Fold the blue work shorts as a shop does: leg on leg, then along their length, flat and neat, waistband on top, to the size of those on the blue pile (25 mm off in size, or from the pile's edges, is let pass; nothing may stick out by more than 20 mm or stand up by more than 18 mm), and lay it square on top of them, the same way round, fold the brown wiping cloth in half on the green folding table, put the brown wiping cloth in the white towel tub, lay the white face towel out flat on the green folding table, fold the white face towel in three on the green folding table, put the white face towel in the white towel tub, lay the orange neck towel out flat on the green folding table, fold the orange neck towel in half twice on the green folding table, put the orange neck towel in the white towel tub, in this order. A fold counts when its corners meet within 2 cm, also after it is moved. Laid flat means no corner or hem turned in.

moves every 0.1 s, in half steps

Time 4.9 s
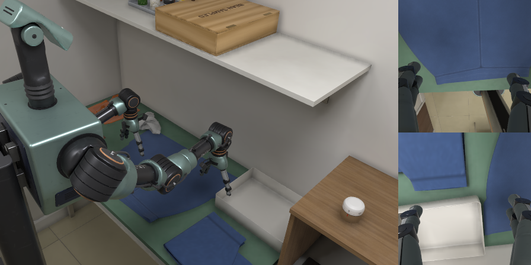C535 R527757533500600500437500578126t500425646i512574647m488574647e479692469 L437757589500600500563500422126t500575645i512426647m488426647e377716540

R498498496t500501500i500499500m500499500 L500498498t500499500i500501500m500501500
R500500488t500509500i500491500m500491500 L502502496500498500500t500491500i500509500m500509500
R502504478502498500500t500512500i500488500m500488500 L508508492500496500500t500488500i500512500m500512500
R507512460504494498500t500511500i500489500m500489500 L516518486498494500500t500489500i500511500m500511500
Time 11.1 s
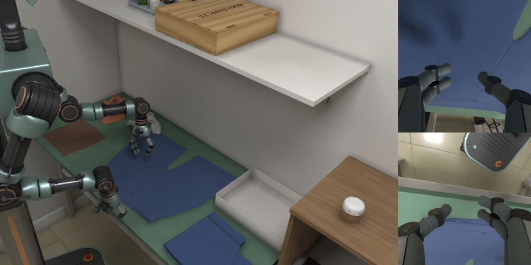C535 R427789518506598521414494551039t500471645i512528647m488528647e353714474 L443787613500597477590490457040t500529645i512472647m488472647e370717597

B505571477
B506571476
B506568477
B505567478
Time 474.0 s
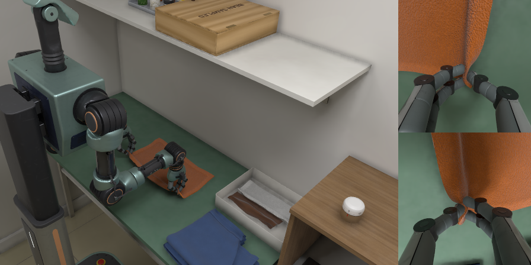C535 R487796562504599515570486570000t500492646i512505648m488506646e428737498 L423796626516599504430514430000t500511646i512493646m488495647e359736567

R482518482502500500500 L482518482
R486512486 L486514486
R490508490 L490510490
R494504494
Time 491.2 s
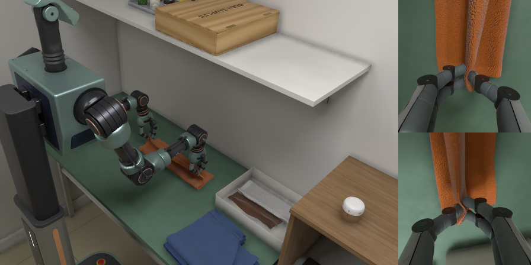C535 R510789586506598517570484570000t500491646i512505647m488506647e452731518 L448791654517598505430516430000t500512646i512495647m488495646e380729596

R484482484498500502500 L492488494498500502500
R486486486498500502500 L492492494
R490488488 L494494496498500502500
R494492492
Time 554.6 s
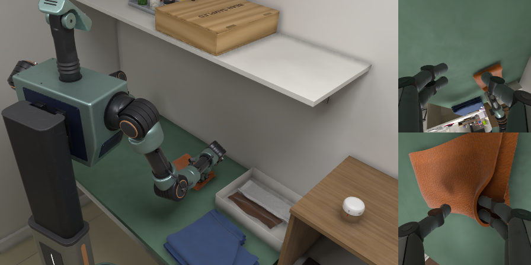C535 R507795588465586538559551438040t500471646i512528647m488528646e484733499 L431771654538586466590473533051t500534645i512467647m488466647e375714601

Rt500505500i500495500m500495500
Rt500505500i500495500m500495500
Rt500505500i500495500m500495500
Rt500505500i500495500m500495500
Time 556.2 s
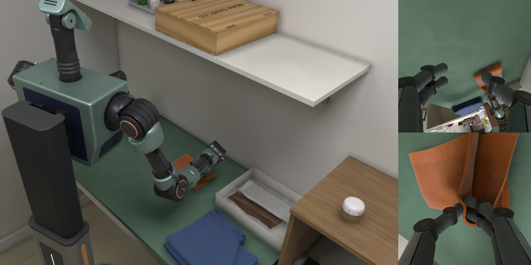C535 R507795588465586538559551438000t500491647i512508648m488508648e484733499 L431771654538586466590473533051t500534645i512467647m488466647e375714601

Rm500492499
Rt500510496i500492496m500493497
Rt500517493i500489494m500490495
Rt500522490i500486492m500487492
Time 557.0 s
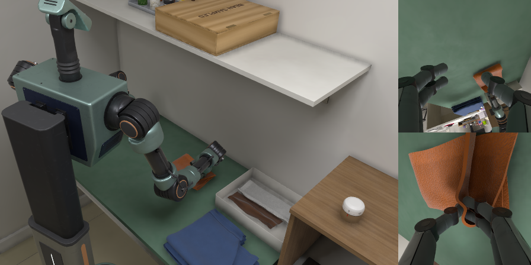C535 R507795588465586538559551438000t500493646i512505648m488506647e484733499 L431771654538586466590473533051t500534645i512467647m488466647e375714601

R502500496
R502500494
R502500494
R502500494
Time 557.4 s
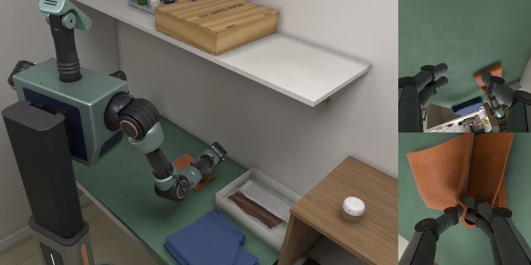C535 R508796587465586538559551438000t500493646i512505647m488506647e485733499 L431771654538586466590473533051t500534645i512467647m488466647e375714601

R502500496
R502500496
R502500496
R502502494
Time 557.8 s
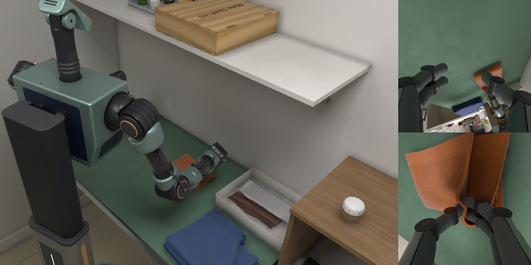C535 R508796587465586538559551438000t500493646i512505647m488506647e485733498 L431771654538586466590473533051t500534645i512467647m488466647e375714601

R502502494
R502502494
R502500494
R502500494
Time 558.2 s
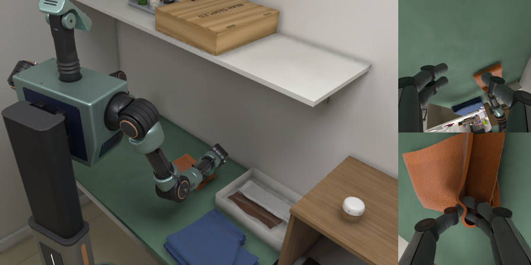C535 R509797585465586538559551438000t500493646i512505647m488506647e486733498 L431771654538586466590473533051t500534645i512467647m488466647e375714601

R502502494
R504502494
R504500496
R502500496
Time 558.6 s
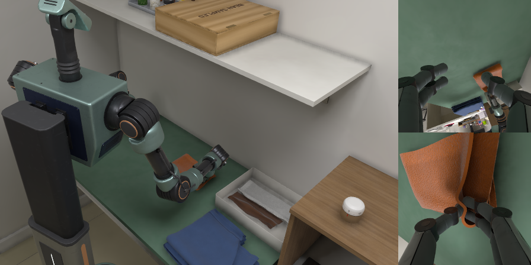C535 R510798585465586538559551438000t500493646i512505647m488506647e486733497 L431771654538586466590473533051t500534645i512467647m488466647e375714601

hold
hold
hold
R500494500
R500492498
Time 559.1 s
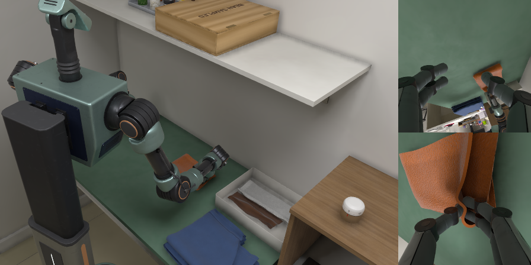C535 R510798584465586538559551438000t500493646i512505647m488506647e486733497 L431771654538586466590473533051t500534645i512467647m488466647e375714601

R500490498502500502500
R498490496
R498488494504500502500
R500490494504500504500
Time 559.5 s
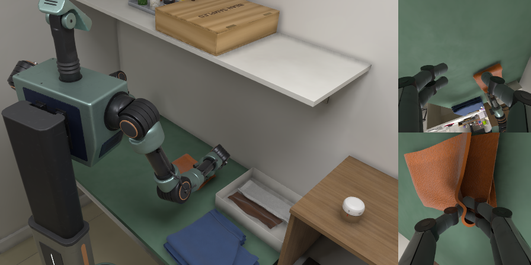C535 R510796584464585539559553438000t500493646i512505647m488506647e487733496 L431771654538586466590473533051t500534645i512467647m488466647e375714601

R502490492
R502490490502500502500
R502492490
R502494490
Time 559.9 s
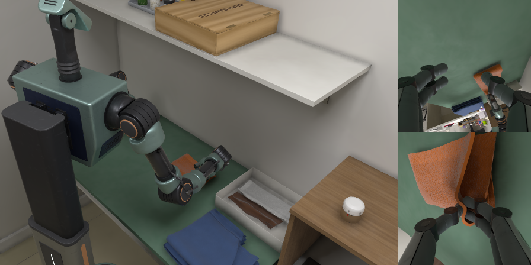C535 R511794583463584540557555439000t500493646i512505647m488506647e488732493 L431771654538586466590473533051t500534645i512467647m488466647e375714601

R500496490
R500498492502500502500
hold
hold
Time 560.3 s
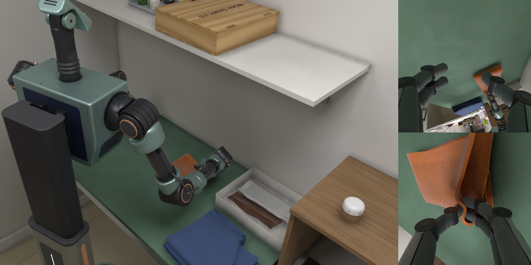C535 R511794581462583541557556440000t500493646i512505647m488506647e489732492 L431771654538586466590473533051t500534645i512467647m488466647e375714601

hold
hold
hold
hold
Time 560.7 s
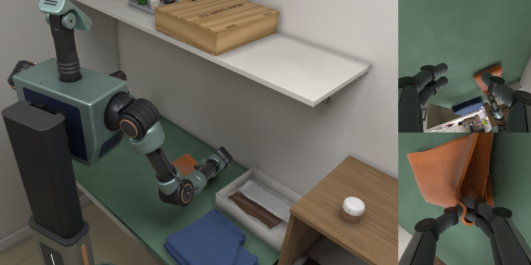C535 R511794581462583541557556440000t500493646i512505647m488506647e489732492 L431771654538586466590473533051t500534645i512467647m488466647e375714601

hold
R500500498
R500504500498500498500
R500506500
R500506498
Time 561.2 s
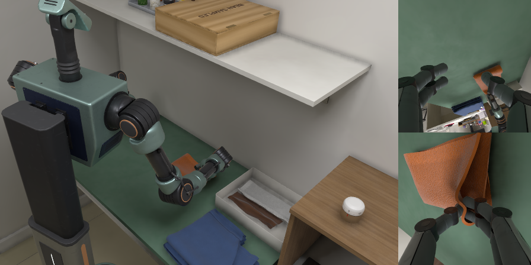C535 R511795581463584540557555439000t500493646i512505647m488506647e489732493 L431771654538586466590473533051t500534645i512467647m488466647e375714601

R500506498
R500506498500500498500
R500506498
R498506498
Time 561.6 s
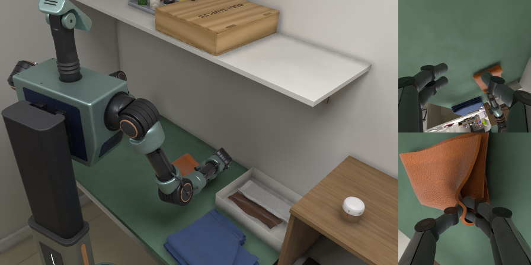C535 R512797581463584540558554439000t500493646i512505647m488506647e488732493 L431771654538586466590473533051t500534645i512467647m488466647e375714601

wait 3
Rt500518491
Rt500510494i500493496m500493496
Rt500492498i500510499m500510499
Rt500476499i500525499m500522499
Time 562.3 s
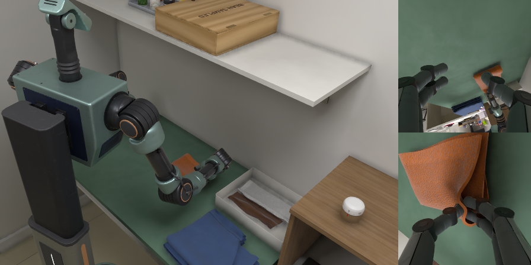C535 R512797581463584540558554439002t500490645i512509646m488510646e488732493 L431771654538586466590473533051t500534645i512467647m488466647e375714601

Rt500473500i500528500m500525500
Ri500521500m500521500
Rt500491500i500510500m500511500
Ri500503500
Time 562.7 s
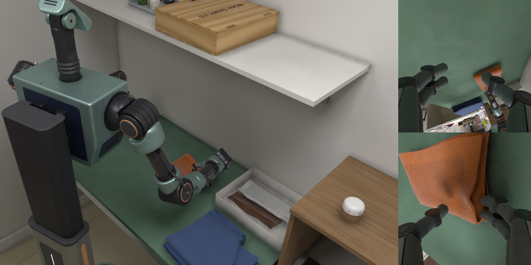C535 R511797581463584540558554439050t500466646i512533647m488533647e488732493 L431771654538586466590473533051t500534645i512467647m488466647e375714601

Rm500501500
R498498500
R498496500498500498500
R496494502
R496494504
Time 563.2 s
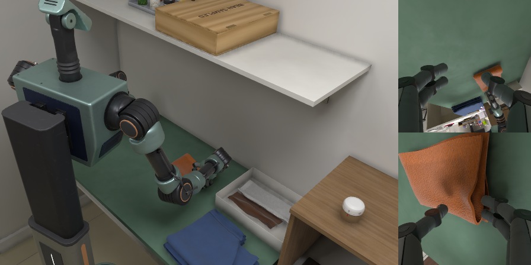C535 R511797582464585539558553439050t500466646i512533647m488533647e488732494 L431771654538586466590473533051t500534645i512467647m488466647e375714601

R498494502
R500494498498500498500
R500494496
R500494496
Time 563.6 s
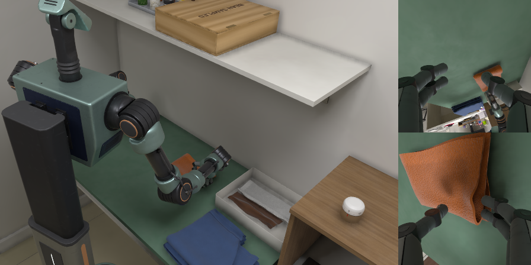C535 R511796582465585539559552438050t500466646i512533647m488533647e488732494 L431771654538586466590473533051t500534645i512467647m488466647e375714601

R500494496498500498500
R500496496
R500496496
R502494496
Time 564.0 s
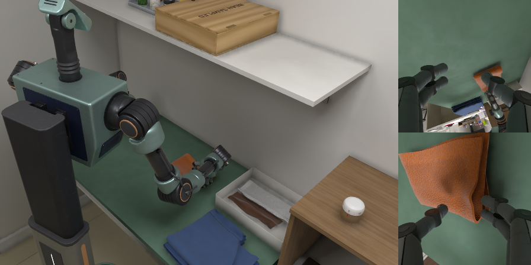C535 R512795581465586538559551438050t500466646i512533647m488533647e488732494 L431771654538586466590473533051t500534645i512467647m488466647e375714601

R502494496498500498500
hold
R500496498
R500494498
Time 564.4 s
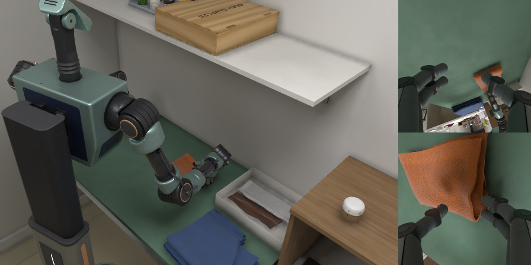C535 R512795581466587537559550437050t500466646i512533647m488533647e488732493 L431771654538586466590473533051t500534645i512467647m488466647e375714601

R502494498498500498500
R502496496
R500496496
R502496494498500498500
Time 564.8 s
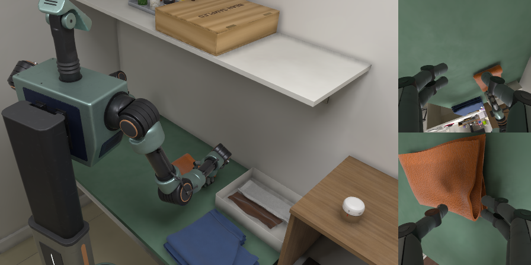C535 R513794580467587536560549437050t500466646i512533647m488533647e488732493 L431771654538586466590473533051t500534645i512467647m488466647e375714601

hold
hold
hold
R502498502
R504498506498500498500
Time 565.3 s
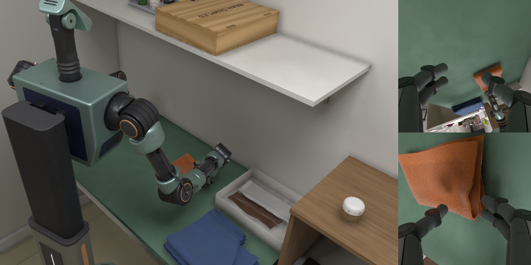C535 R513794580468588535560548436050t500466646i512533647m488533647e488732494 L431771654538586466590473533051t500534645i512467647m488466647e375714601

R506500510496498496500
R510500514494498494500
R514500516494498494500
R512504516494498494500
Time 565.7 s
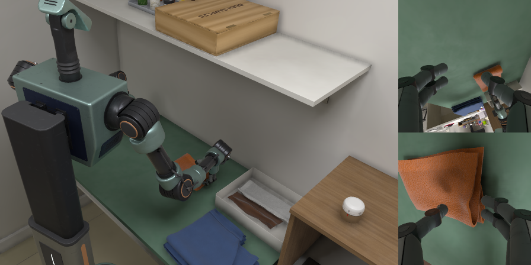C535 R516795583470590531563543435050t500466646i512533647m488533647e489731499 L431771654538586466590473533051t500534645i512467647m488466647e375714601

R512506518492498492500
R512506518492498492500
R510506516492500490500
R508510516490500490500
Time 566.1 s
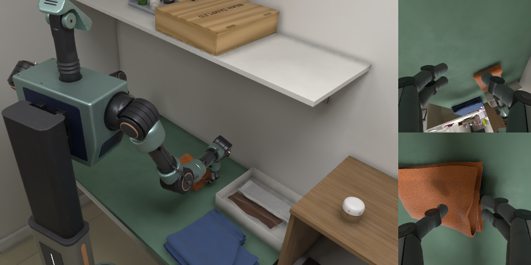C535 R519796587476593526566535434050t500466646i512533647m488533647e488730507 L431771654538586466590473533051t500534645i512467647m488466647e375714601

R508514514488500488500
R504516510488500488500
R502516504492500490500
R500514500496500494500
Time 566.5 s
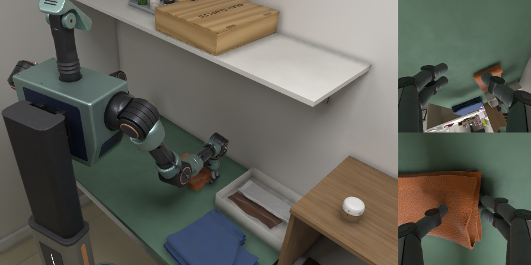C535 R520800590483597518568525431050t500466646i512533647m488533647e487729514 L431771654538586466590473533051t500534645i512467647m488466647e375714601

R498512498496500496500
R498508498
hold
hold
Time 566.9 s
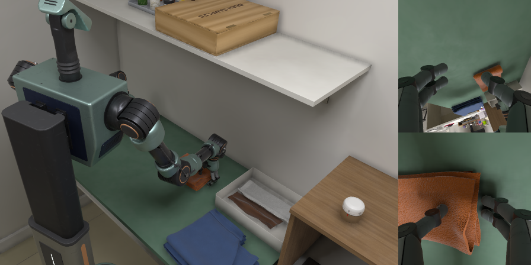C535 R520803590485597516569522431050t500466646i512533647m488533647e486729515 L431771654538586466590473533051t500534645i512467647m488466647e375714601

hold
R498500498t500505500i500495500m500495500
R498502500
R496500502502500502500t500505500i500495500m500495500
R496500502504500504500t500506500i500495500m500495500
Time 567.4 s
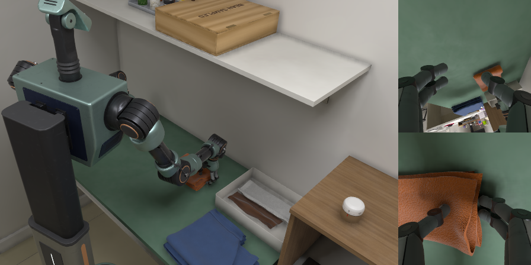C535 R520803590484597517568524431041t500470646i512529647m488528647e486729515 L431771654538586466590473533051t500534645i512467647m488466647e375714601

R496500502504500504500t500506500i500495500m500495500
R496500502504500504500t500506500i500495500m500495500
R496500502506500504500t500506500i500495500m500495500
R496500502506500504500t500506500i500495500m500495500
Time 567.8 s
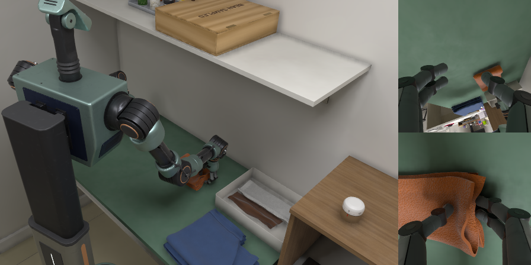C535 R519803591481596521568528432031t500475646i512523647m488523647e487729515 L431771654538586466590473533051t500534645i512467647m488466647e375714601

R494500502506500506500t500506500i500495500m500495500
R496500502506500506500t500507499i500494500m500495500
R496500502508500506500t500507499i500494500m500495500
R496500502508500508500t500507500i500494500m500494500
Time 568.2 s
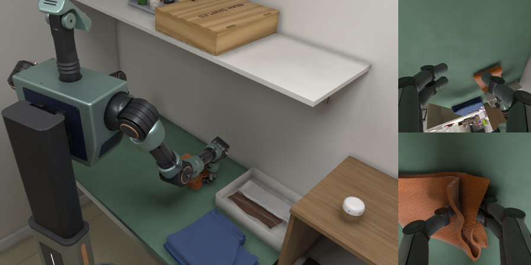C535 R518803592477594525566534433022t500480646i512519647m488519647e488729514 L431771654538586466590473533051t500534645i512467647m488466647e375714601

R496500500508500510500i500494500m500494500
R496500502510500510500t500501499i500493499m500494499
R496498502i500493499m500493499
R494498502i500493499m500493499
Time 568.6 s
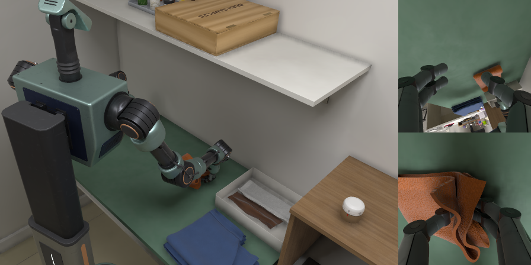C535 R517803593471591530564542436016t500480646i512514647m488514647e490728513 L431771654538586466590473533051t500534645i512467647m488466647e375714601

R492496504i500493499
Ri500493499m500494499
Rt500502499i500493499m500494499
Ri500493499m500494499
Rt500502500i500492499m500494500
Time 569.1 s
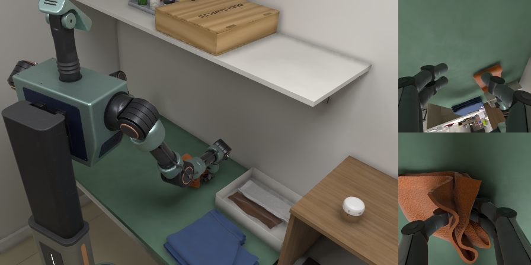C535 R517803593471591530564542436015t500478646i512510648m488510647e489728513 L431771654538586466590473533051t500534645i512467647m488466647e375714601

Rt500502499i500492498m500493499
Ri500491498m500493499
R498498500i500496498m500492499
Rt500508498i500494497m500494498
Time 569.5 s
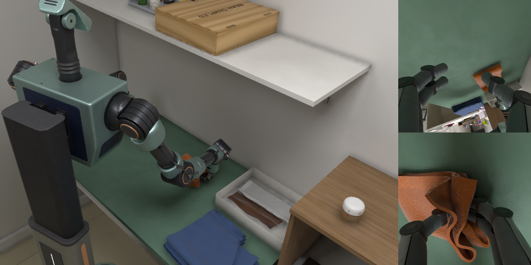C535 R517803593471591530564542436014t500475646i512507648m488506648e489728513 L431771654538586466590473533051t500534645i512467647m488466647e375714601

Rt500516495i500488495m500490495
Rt500523491i500483491m500485491
Rt500523491i500482491m500484491
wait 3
R498496498
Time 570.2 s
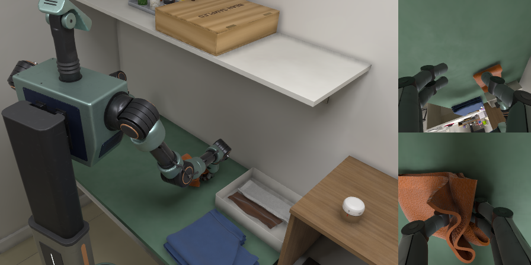C535 R517803594471591530564542436009t500480645i512506647m488505647e489728513 L431771654538586466590473533051t500534645i512467647m488466647e375714601

R498492498
R498486498
R498482498
R498480500
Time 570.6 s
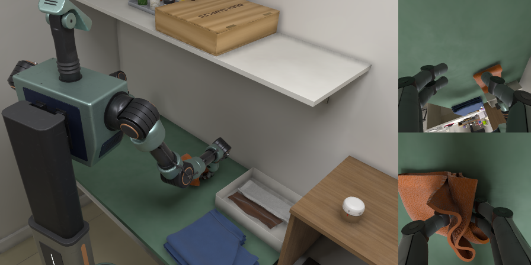C535 R516800594471591530564542436008t500480645i512506647m488505647e489729512 L431771654538586466590473533051t500534645i512467647m488466647e375714601

R498478500
R498476500
R496476500
R494476502502500500500
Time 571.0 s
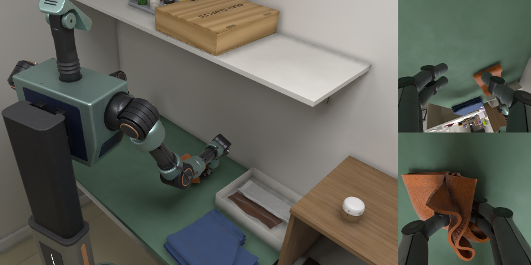C535 R516796594471591530564542436008t500480645i512506647m488505647e488729511 L431771654538586466590473533051t500534645i512467647m488466647e375714601

R494478502
R494480502
R494482504500502498500
R496486502
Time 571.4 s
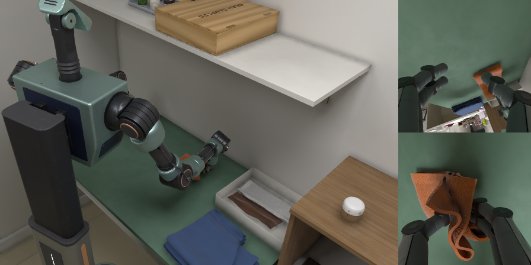C535 R515792595472591531564542436008t500480645i512506647m488505647e488730510 L431771654538586466590473533051t500534645i512467647m488466647e375714601

R498488500502500500500
hold
hold
hold
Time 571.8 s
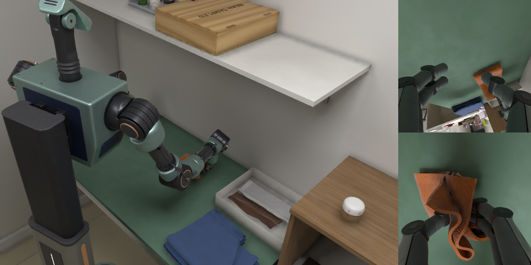C535 R515791595472591532564542436008t500480645i512506647m488505647e488730510 L431771654538586466590473533051t500534645i512467647m488466647e375714601

hold
R496492502
R494486502
R492478504
R492472504500502498500
